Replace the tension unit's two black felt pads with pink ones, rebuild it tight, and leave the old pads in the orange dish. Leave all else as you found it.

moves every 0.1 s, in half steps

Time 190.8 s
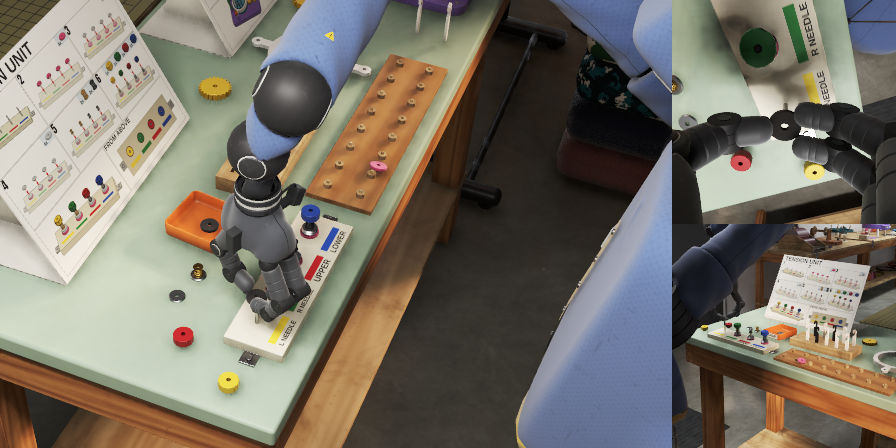C543 R490785512500600500572500431016t500479659i515517660m485518660e545660599

R501462498500502500500
R499458502501508498500
R495458509501512498500
R488460523500516500500
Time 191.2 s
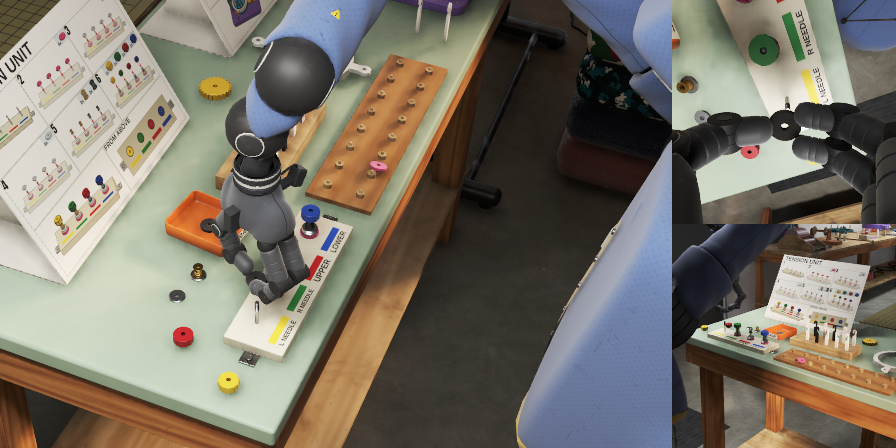C543 R489777513500600500570500428016t500479659i515517660m485518660e548656600

R482464538500520500500
R475468557500524500500e522490527
R468474571502528501500
R462482582502532501500
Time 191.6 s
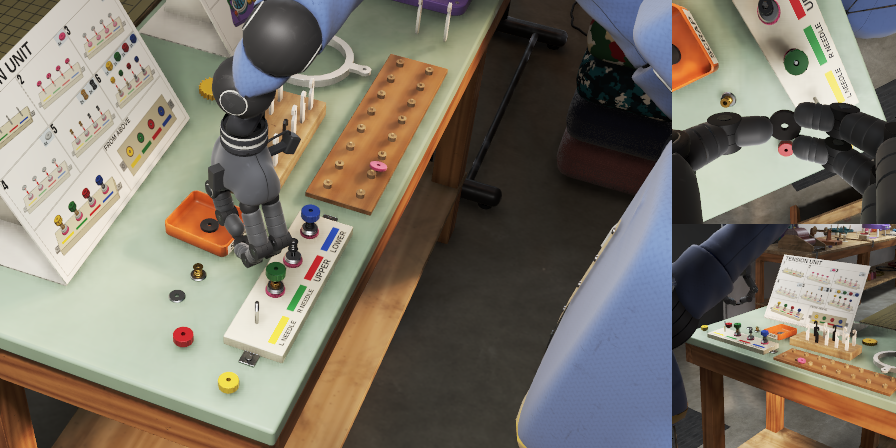C543 R485770523500600500558500418016t500479659i515517660m485518660e553653606

R461492586500532500500
R459496592500534500500
R460496590502534501500e514506526
R460498588502532501500e519482507
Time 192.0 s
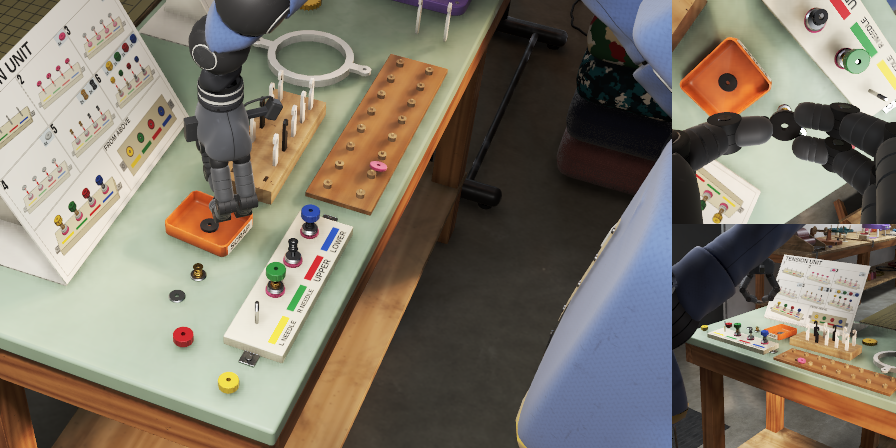C543 R476768542500600499536499407016t500479659i515517660m485518660e557656614

R459496585502532501500e516484503
R462496584502532501500e508502513
R465500581502530501500e501516520
R472500562502522501500e501516515
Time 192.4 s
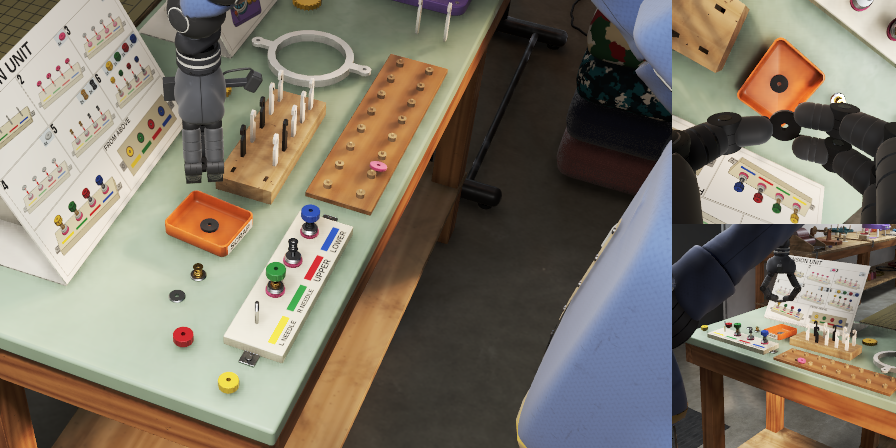C543 R467768563500600499511499401016t500479659i515517660m485518660e560655617

R481498540502516501500e499512508
R491496518
hold
R501498496502500501500
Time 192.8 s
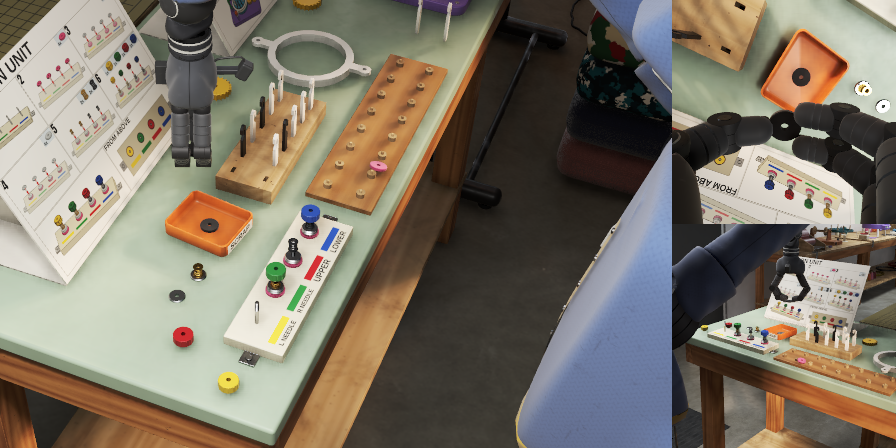C543 R464768569500600500504500400016t500479659i515517660m485518660e560656618

hold
hold
hold
R499522497
